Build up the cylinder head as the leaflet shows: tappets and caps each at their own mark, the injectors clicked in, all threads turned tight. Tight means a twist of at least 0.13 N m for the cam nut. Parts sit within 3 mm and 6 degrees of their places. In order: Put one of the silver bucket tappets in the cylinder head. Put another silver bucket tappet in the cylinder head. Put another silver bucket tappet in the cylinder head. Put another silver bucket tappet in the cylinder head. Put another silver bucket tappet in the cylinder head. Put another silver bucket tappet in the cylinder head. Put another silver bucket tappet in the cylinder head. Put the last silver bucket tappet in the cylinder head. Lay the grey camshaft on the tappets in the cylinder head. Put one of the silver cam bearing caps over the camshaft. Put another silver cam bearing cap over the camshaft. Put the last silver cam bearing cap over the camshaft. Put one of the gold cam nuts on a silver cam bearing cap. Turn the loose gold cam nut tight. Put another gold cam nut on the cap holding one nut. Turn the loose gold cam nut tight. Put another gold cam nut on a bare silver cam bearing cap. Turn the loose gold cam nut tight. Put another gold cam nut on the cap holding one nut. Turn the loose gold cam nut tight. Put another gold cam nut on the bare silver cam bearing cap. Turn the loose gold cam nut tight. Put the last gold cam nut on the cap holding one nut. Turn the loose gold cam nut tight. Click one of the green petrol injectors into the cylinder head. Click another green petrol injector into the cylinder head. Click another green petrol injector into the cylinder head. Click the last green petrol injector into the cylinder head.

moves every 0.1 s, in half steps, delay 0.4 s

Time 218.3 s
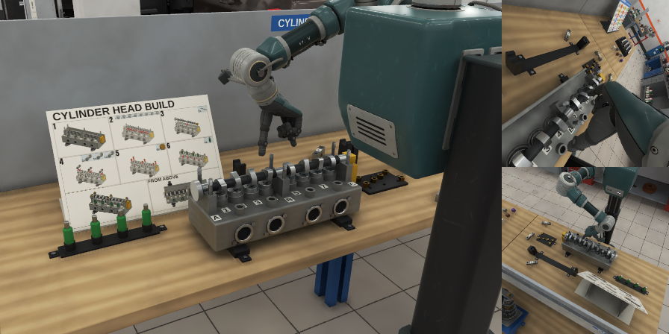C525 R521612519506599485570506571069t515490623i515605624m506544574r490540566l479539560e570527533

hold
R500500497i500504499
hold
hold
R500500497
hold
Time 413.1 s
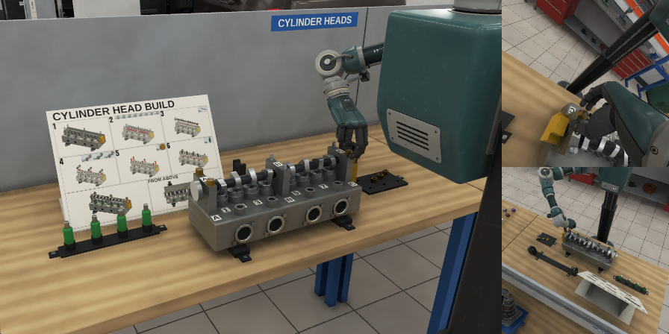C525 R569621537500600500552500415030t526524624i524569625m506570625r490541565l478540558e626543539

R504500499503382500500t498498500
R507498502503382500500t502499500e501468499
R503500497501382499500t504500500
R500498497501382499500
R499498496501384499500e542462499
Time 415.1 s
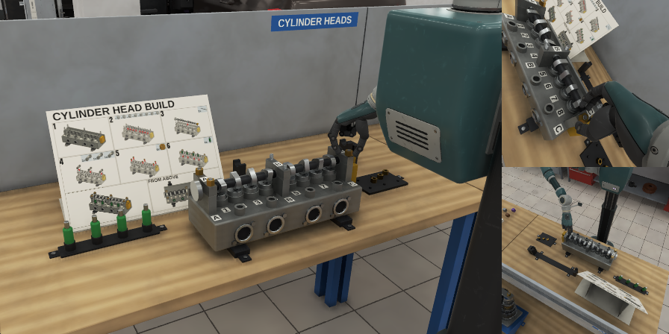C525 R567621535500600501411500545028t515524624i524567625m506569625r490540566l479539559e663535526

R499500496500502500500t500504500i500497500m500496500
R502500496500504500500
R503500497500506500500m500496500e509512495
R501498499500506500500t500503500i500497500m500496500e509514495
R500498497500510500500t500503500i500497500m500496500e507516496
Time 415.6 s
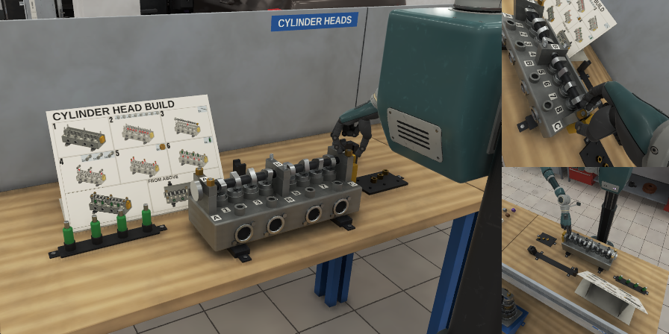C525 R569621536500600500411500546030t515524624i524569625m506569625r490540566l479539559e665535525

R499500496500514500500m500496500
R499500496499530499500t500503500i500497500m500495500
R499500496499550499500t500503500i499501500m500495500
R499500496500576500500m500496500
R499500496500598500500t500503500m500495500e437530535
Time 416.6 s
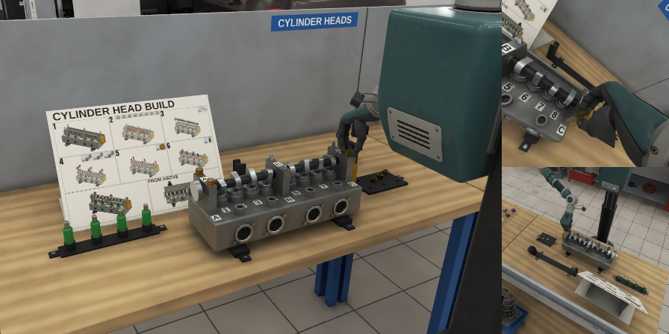C525 R569621536500600499458500591013t515533624i523565625m506557626r490540566l479539559e659544529

R499502496499612499500t503520493m499491496r500500497l501500497e399478518
R496502498499612499500r500500497l501501497e405446515
R496500498497614497500i499496499r500500497e416432510
R497500500497614500500r500500497l500500498e438446503
R499500501497616500500i499495499r500500497l500500498e467480500
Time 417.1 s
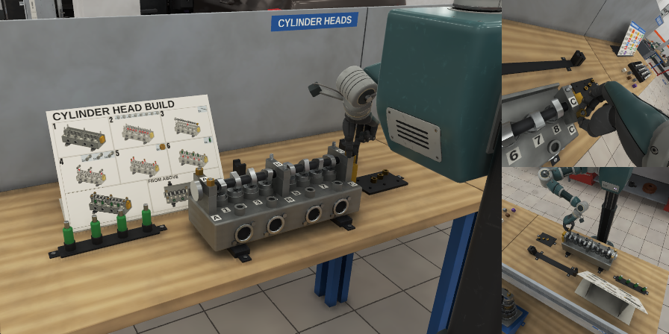C525 R569621535499600500551500586007t514535623i523561624m506555624r490540564l479539558e633550537

R501500504497614500500t505517494i499491498m501497500l500500498
R503500503497614500500m501499500r500501497l500501498
R503498503499614501500
R503498503499614501500
R506498503499614501500t507518493r500501499l500501499e548510499
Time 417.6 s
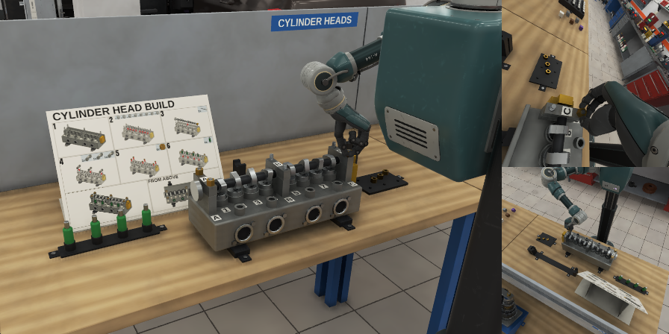C525 R568621535500600500600500505002t512538623i523563624m505549622r490540560l479540554e615539539

R506498503499614501500
R507498502499616501500t508519493i498490497m500498500l500501499
R508498503499616501500t511518494i498489497r499501499e584520487
R508498503499616501500t514517494i498489496m500497499
R510498502499614501500
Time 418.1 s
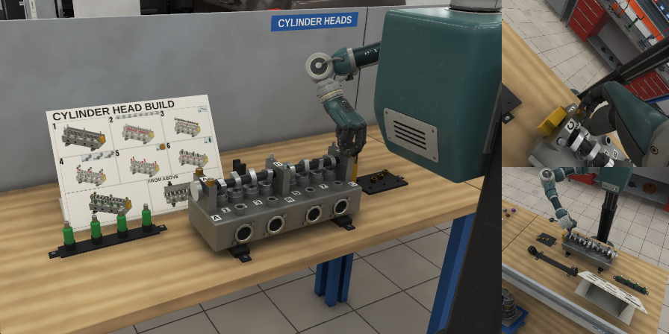C525 R567621536500600500561500421002t510539623i524562625m506549623r490541557l478541552e621544539

R510498499499614501500
R511498498499614501500
R510498496499614501500t514517493i497487495r500501499
R509498495499612501500
R507498493500602500500t508515494i497490497m499493496
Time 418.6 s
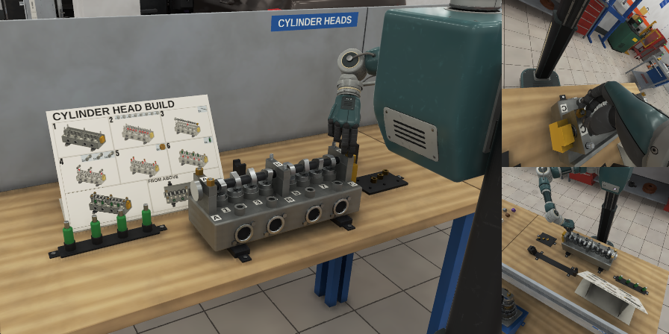C525 R567621537500600500468500405000t509541622i525562625m506549623r490542556l478542551e642547536

R506496492499584501500e546480473
R505496490499550501500e523480487
Rt508513495i498488496e509490495
R503498489500504500500t508514495
Rm499491496
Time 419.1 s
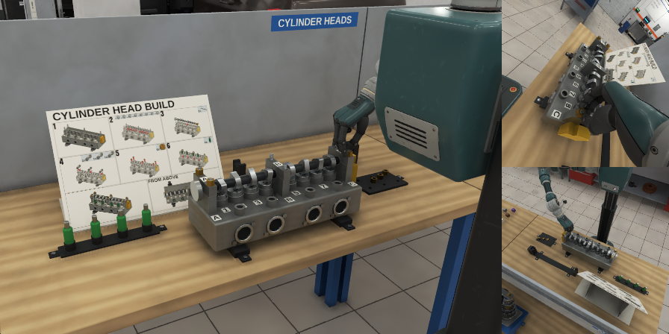C525 R568621538501600501405501469000t509543622i524563625m506550623r490543556l478542551e663545527

hold
hold
R502498490500498500500t508511496i499490497m499493496r500500501
R502498490500496500500t507499500i499497499m500504499r500499504l501499503
R502498490500494500500t506486502i500504500m500514500r500498508l501498507
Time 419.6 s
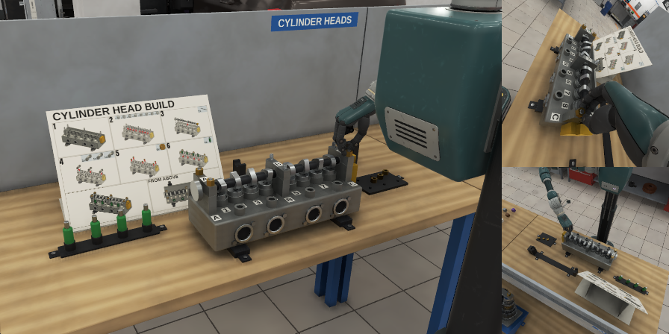C525 R569621538500600500401500484000t509543622i524563625m506551625r490543556l478542551e666542525

R502498490500492500500t506481503i500506500m500518501r500499505l500498505
R500498492500484500500t507481502i500506500m500517501
R497498497501470501500t503489501m500512501r500500502l500500502
R496500501500446500500t501497500i500501500m500504500
R496500501501426499500t499501500m500499500
R496500498501410499500m500497500r500500502l501500501
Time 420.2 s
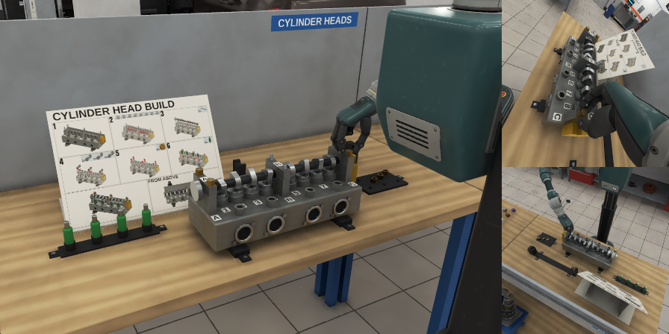C525 R569621536500600500402500480022t514529624i524567625m506565625r490541562l478540557e666542525

R497500497501400499500
R497500497500396500500
R497498497500394500500m500499500r500499501l500500501
R497500494501394499500e408500528
R499500496503396500500
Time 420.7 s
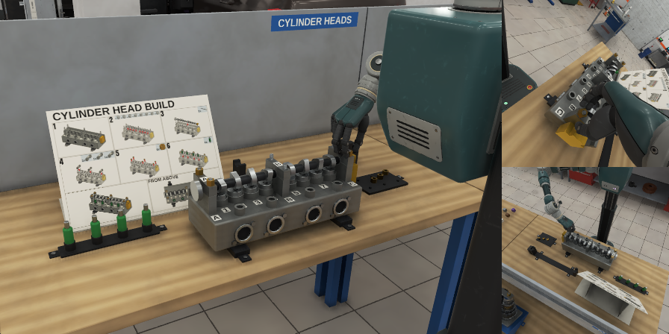C525 R569621537500600500429500430031t515524624i524569625m506570625r490541565l479540559e657545530

R499500496503396500500
R499500496501394499500
R495500494503394497500t494502500
R490500493504394499500t490502500e435484506
R490500490503394500500t486501500e446478504
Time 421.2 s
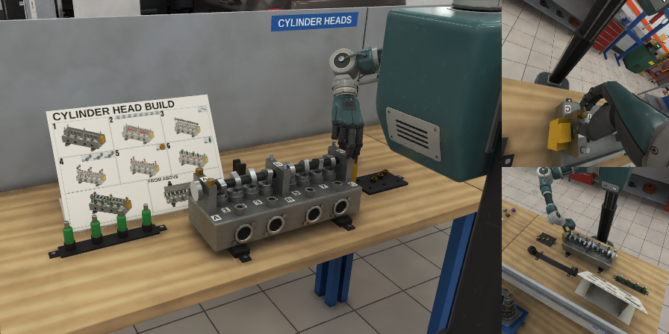C525 R569621537499600500512500401031t519523625i524569625m506569625r490540566l479539560e636547537

R491500487501392501500t485498500e450462503
R489502485500390500500t480495501e458462501
R497502494501394499500t486496499e472466499
R504500499501406499500t497499500
R506498500501424501500t503500500
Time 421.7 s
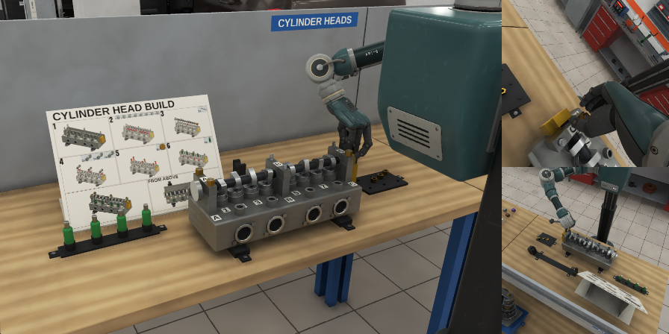C525 R570621538501600501580500440025t530529623i524569625m506569625r490540566l479540560e620544539

R503498497501454501500t507500501
R500500497500482500500
hold
hold
hold
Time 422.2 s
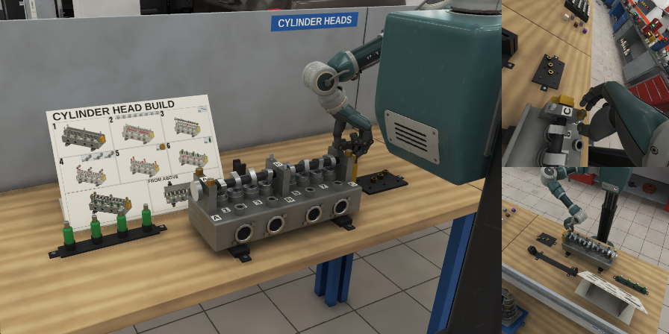C525 R568621536500600500598500520030t510524624i524569625m506569625r490540566l479540560e614536539

R499498496500502500500t500506500i500495500m500495500
R497498497500504500500
R496500498500506500500t500506500i500495500m500495500
R497500497500508500500t500506500i500495500m500495500
R499498496500510500500t500505500i500495500m500495500
R500498497501514499500t500505500i500495500m500495500
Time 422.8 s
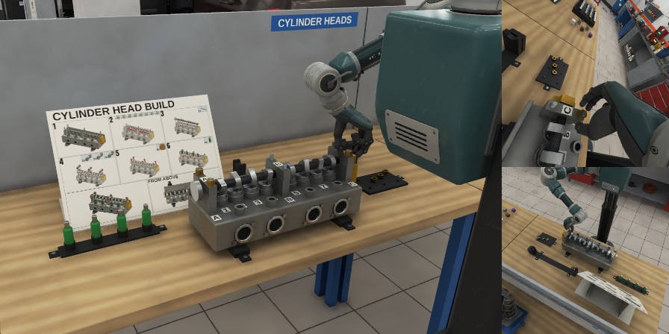C525 R568621536500600500596500528028t515525625i524569625m506568625r490540566l479540560e614536539

R499500499500530500500t500506500i500499500m500495500
R497500497500550500500t500501499m500495500
R499500499500572500500t501503499i499497499m500499500
R499500499500590500500t502513496i498491498m500495497r500500499l500500499
R499498501499600501500t504525491i498486495m499490494r500500497l500500497
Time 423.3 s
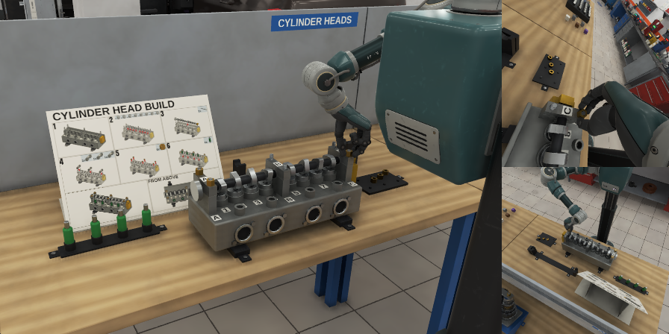C525 R568621536500600500598500520013t515533625i524562626m506560625r490540566l479540560e614536539

R499498501499602501500t505532486i497484494m499485492l501500497e535514500
R500498500500600500500t508530487r500500497
R500498500500600500500t511528487i496485494r500500497l501501498
R500498500500602503500t515525489i496484494m500485492l501500498
R500496503500600503500t513524489i497485494m500487493r500500497l500500498
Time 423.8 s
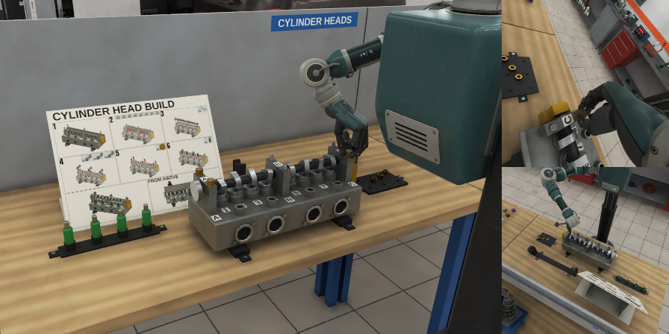C525 R568621536500600500591500458008t511535624i524560626m506558625r490540565l478540559e616541539

R505496506500590500500t511520491m500492496r500500497l500500498
R505498506500574500500
R505498506501546501500t511516493r500501497l500501498
Rt511515493i496485494m498487493l500501498e519492496
Rm498485493
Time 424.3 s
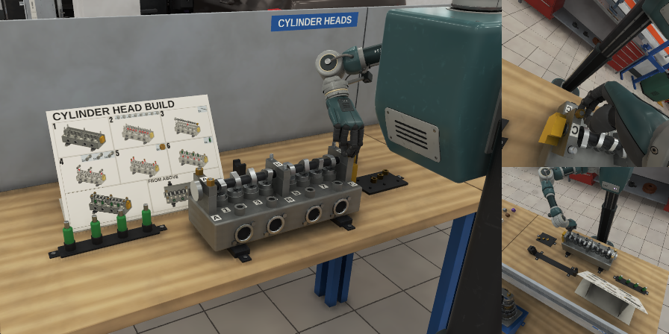C525 R567621536500600500526500403000t507547620i524558625m506553623r490540561l479540555e629544539

Rr500501499l500501498
hold
R506498503503508500500
R506498503501524499500t511514494m496484492r499502499
R506498503500544500500
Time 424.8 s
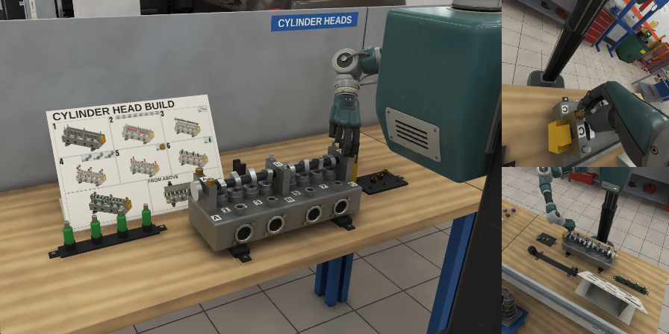C525 R567621536500600499490499400000t506552618i526557625m508558626r490541557l478541552e637544537

R506500503501560501500
R506498503501566501500
R504498504501564501500m498483491
R504498504501546501500i495487495m498482491
R505498506503524500500
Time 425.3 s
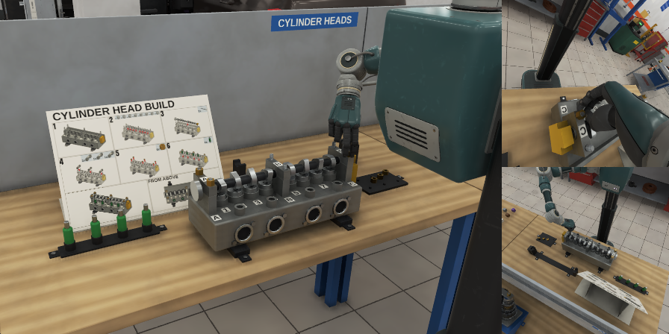C525 R568621536500600499474499403000t506554618i526556625m508559626r490543556l478542551e641544536

hold
hold
hold
R507496504t510502500i497493497m498488494r500499502l500499501
Rt509484505i499504499m499500497r500499504l501498505
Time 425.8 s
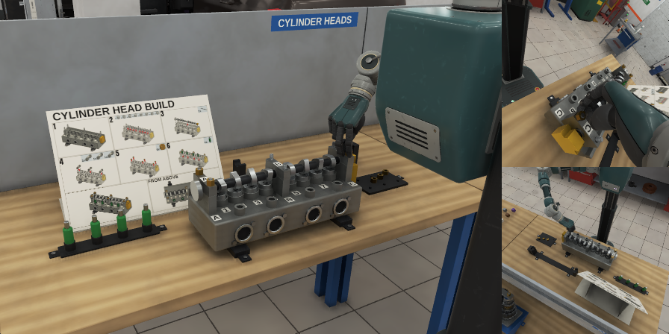C525 R567621536500600499436499423000t506555617i525554625m507559627r490543556l478542551e652544532

R507492504t507471507i499513501m499508499r501497507l500499506
R507480504t508467507i500514500m500508499r500498508l501498507
R513468502t509463508i499512501
R513452505500496500500i500505500
R514440515501490499500t501496501i500501500l500500501
R523464531501472499500t499505500i500499500
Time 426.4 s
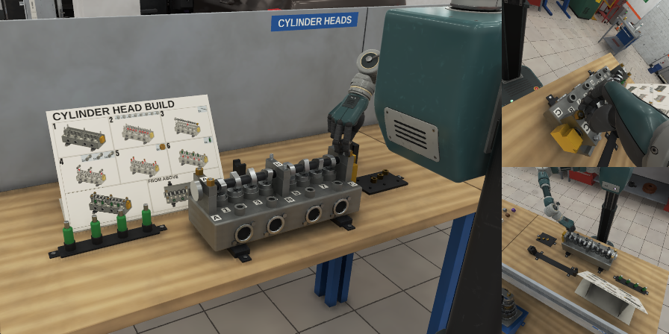C525 R567619537500600500435500424001t509547619i524562625m506564625r490540561l478540556e652544532

R532502544501456499500
R535530547500446500500t499504499e457512518
R535534544500442500500e456510517
R534534539501440499500e453514517
R533534538501440499500e451516515
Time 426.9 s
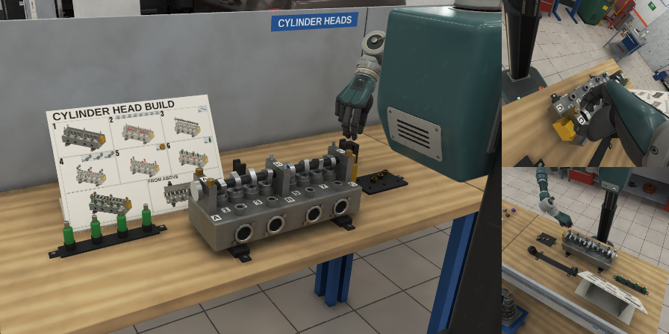C525 R573610542500600500445500417032t516522625i524569625m506569625r490540566l478539559e654540531

R531534539501440499500e450516514
R531534539501440499500e449512512
R531536539501440499500
R533534541503440500500
R534536539503440500500
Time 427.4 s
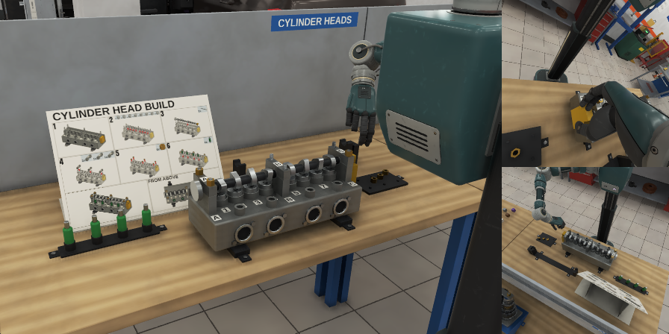C525 R582619553500600500492499400029t515525624i524569625m506569625r490540566l478539559e643543536

R534534539503440500500
R533534538501440499500
R531536539501440499500
R531542539501444499500
R528550536501452499500
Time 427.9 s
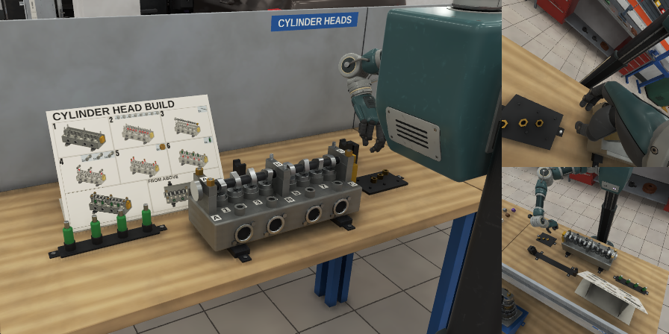C525 R589627563499600500538500408029t515525624i524569625m506569625r490540566l478539559e633546538

R520556525503470500500
R511556512
R504542502
R500526497
R499512496
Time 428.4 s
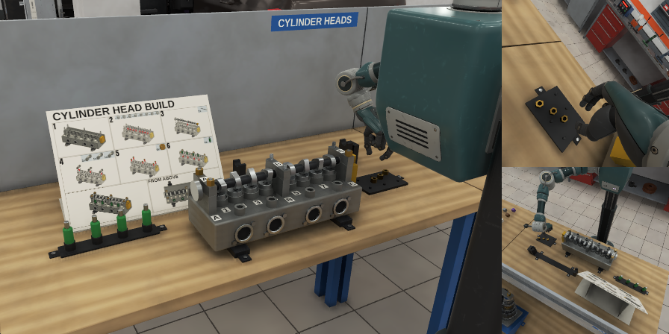C525 R598637574500600499577500437029t515525624i524569625m506569625r490540566l478539559e627550538

hold
R499498496500500500500
hold
hold
hold
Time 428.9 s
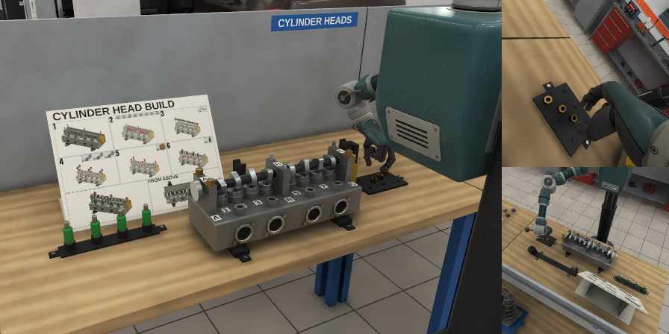C525 R599647576500600500581500441029t515525624i524569625m506569625r490540566l478539559e623556538

hold
hold
R500496497
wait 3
R499512496500496500500
R497528494500494500500
R497544494500492500500
R497546494501492499500
R499538496
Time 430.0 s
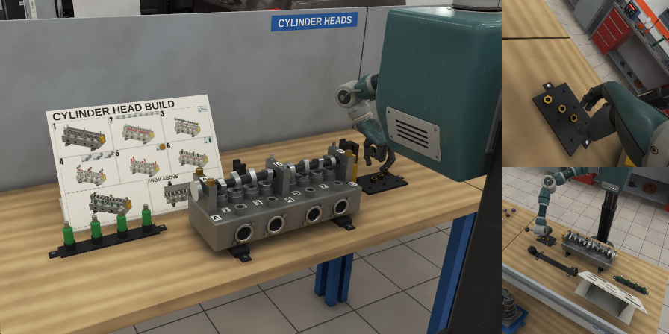C525 R599647576500600500581500441029t515525624i524569625m506569625r490540566l478539559e623556538

R500524497
R500512497
hold
hold
hold
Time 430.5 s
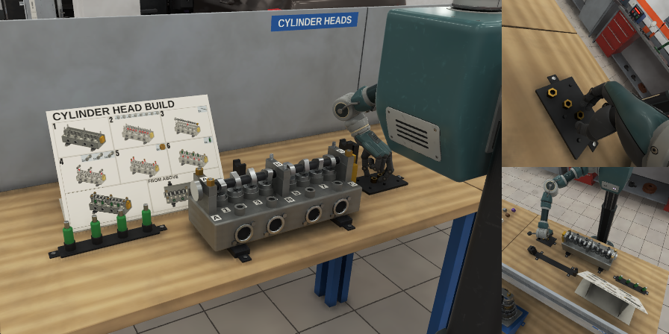C525 R599656575500600500584500446029t515525624i524569625m506569625r490540566l478539559e619562536

Rt500504500i500495500m500495500
hold
Ri500494500m500495500
Rt500503500i500494500m500494500
Rt500503500i500494500m500495500
Rt500503501i500494500m500494500
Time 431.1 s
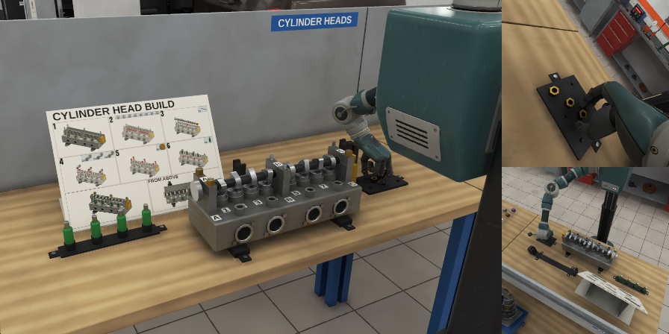C525 R599658575500600500584500446028t515525624i524568626m506568626r490540566l478539559e618563536

Rt500504501i500494500m500494500
Rt500499500i500499500m500494500
Rt500504499i500498499m500498499
Rt501510497i499496498m500498498r500501499l501500499
Rt501513496i499495498r500500497l501500497
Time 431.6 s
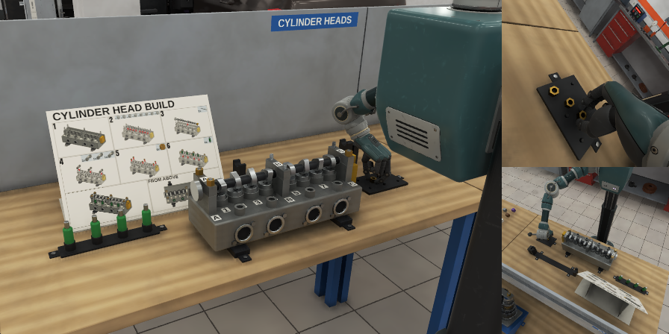C525 R599658575500600500584500446014t515530625i524559626m506559626r490540566l478539559e618563536

Rt501511497
R499492496i499493498m499496498r500500497
R499482496r500500497l501501497
R499466496i498492498
R499450496m500497499r500500497
